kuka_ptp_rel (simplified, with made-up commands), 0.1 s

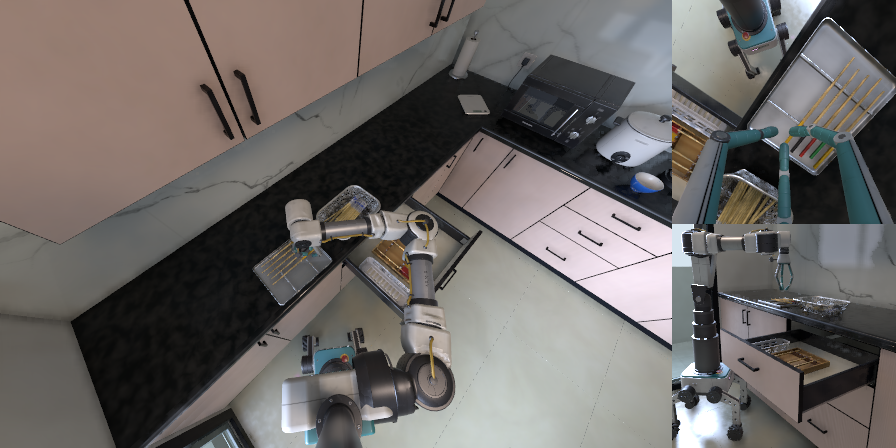R joints 95 20 -82 114 93 -98 51, 494 52 300, -1 -1 -100, 72 69 -1, 20, tips 0 -17 200, 14 8 199, -14 8 200. Torso joints 282. Base. Camera 126 -13 1161, 49 -6 -87, -12 -99 0

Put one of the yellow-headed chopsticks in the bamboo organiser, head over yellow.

PTP_REL {A1 -0.87, A2 -2.36, A3 -0.88, A4 -1.58, A5 -1.26, A6 0.64, A7 1.32}
GRIP(19.5)
